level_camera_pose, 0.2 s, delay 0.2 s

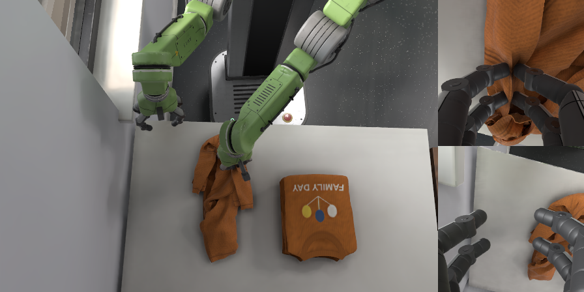R -154 994 328, -7 99 -11, 97 9 21, 50, tips 18 -33 146, 18 33 146, -18 33 146, -18 -33 146. L 44 1167 254, 0 100 -1, -94 0 -33, 1, tips 18 9 146, 18 -8 147, -18 -9 147, -18 7 147. Base. Camera 1203, 0 97 25, 100 0 0
R461749332493599489597509521050t500500500i500500500m500500500r500500500 L511792314500600499406500467001t500500500i500500500m500500500r500500500 B500500500

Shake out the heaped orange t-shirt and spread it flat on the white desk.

R461748332493599489597509521050t500499500 L516786315500600500417500444000t500477487i500534478m500536477r500464476
